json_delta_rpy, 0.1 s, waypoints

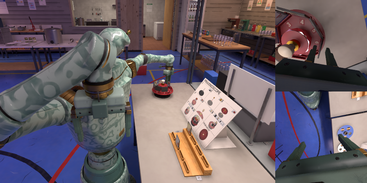R 323 -373 420, 2 0 -100, 85 53 1, 110. L 207 790 105, 1 1 -100, 30 95 1, 30. Base. Camera 545 -661 715, -37 82 -44, 91 41 0

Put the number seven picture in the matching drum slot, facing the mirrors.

{"right": {"position": {"x": 0.6, "y": -0.6, "z": -0.5}, "rotation": {"roll": -0.1, "pitch": 0.0, "yaw": 0.2}}, "left": {"position": {"x": 5.4, "y": -16.0, "z": 53.8}, "rotation": {"roll": 0.0, "pitch": 0.1, "yaw": 0.0}}, "base": {"forward": 0.3, "left": -0.6, "turn_left": 0.0}}
